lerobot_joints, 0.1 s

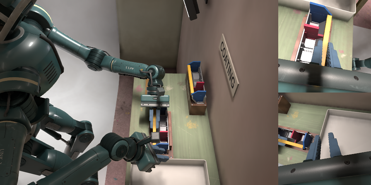R joints 91 97 -98 126 -116 42 31, 450 -383 155, 71 12 -69, 17 -99 0, 19. L joints 51 -13 -42 56 -114 79 -61, 474 -200 64, -19 -71 -68, -97 26 -1, 11. Torso joints 355. Base. Camera 295 -783 891, 14 68 -72, 98 -22 -1
{"right_j1.pos": 91.2, "right_j2.pos": 96.7, "right_j3.pos": -97.8, "right_j4.pos": 126.3, "right_j5.pos": -115.6, "right_j6.pos": 42.4, "right_j7.pos": 30.6, "right_grip.pos": 17, "left_j1.pos": 51.3, "left_j2.pos": -13.3, "left_j3.pos": -42.0, "left_j4.pos": 56.4, "left_j5.pos": -113.9, "left_j6.pos": 79.2, "left_j7.pos": -61.0, "left_grip.pos": 10, "t1.pos": 355.2, "forward.pos": 0.0, "left.pos": 0.0, "turn_left.pos": 0.0}

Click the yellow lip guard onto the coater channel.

{"right_j1.pos": 91.3, "right_j2.pos": 96.8, "right_j3.pos": -97.7, "right_j4.pos": 126.4, "right_j5.pos": -115.6, "right_j6.pos": 42.6, "right_j7.pos": 30.6, "right_grip.pos": 17, "left_j1.pos": 51.9, "left_j2.pos": -13.2, "left_j3.pos": -42.2, "left_j4.pos": 57.0, "left_j5.pos": -114.0, "left_j6.pos": 80.0, "left_j7.pos": -59.9, "left_grip.pos": 0, "t1.pos": 355.3, "forward.pos": 0.0, "left.pos": 0.1, "turn_left.pos": 0.0}
